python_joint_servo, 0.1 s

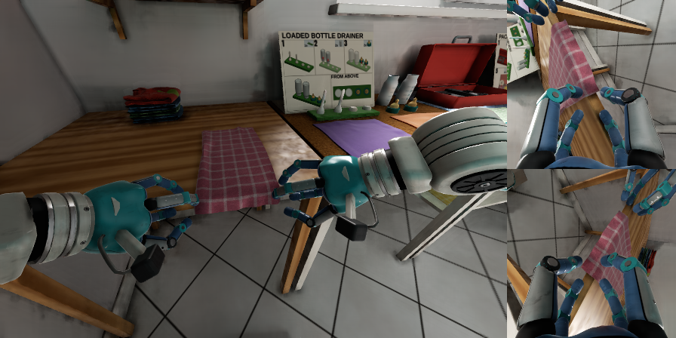R joints 23 56 -57 130 -153 38 -110, 362 -121 772, 45 64 -62, 83 -6 55, 40, tips 0 -27 123, 27 0 123, 0 26 123, -26 0 123. L joints 8 28 -43 129 13 -61 58, 371 66 772, 57 -54 -62, -80 -19 -57, 39, tips 0 26 124, 26 0 123, 0 -26 123, -26 0 123. Torso joints 391. Base. Head -11 37. Camera 162 -17 996, 78 -16 -60, -20 -98 0
right.servo_j([0.407, 0.982, -0.995, 2.269, -2.678, 0.668, -1.913])
right.gripper.move(0.040)
right.move_thumb(0.000, -0.027, 0.123)
right.move_index(0.027, 0.000, 0.123)
right.move_middle(0.000, 0.026, 0.123)
right.move_ring(-0.026, 0.000, 0.123)
left.servo_j([0.146, 0.482, -0.749, 2.244, 0.230, -1.057, 1.019])
left.gripper.move(0.039)
left.move_thumb(0.000, 0.026, 0.124)
left.move_index(0.026, 0.000, 0.123)
left.move_middle(0.000, -0.026, 0.123)
left.move_ring(-0.026, 0.000, 0.123)
torso.move(0.391)
base.move(0.000, 0.000, 0.000)
head.move(-0.200, 0.649)

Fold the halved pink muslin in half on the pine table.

right.servo_j([0.314, 0.950, -0.950, 2.237, -2.705, 0.596, -1.980])
right.move_middle(0.000, 0.027, 0.123)
left.servo_j([0.091, 0.446, -0.758, 2.214, 0.152, -0.981, 1.036])
left.gripper.move(0.040)
left.move_thumb(0.000, 0.027, 0.124)
left.move_middle(0.000, -0.027, 0.123)
left.move_ring(-0.027, 0.000, 0.123)
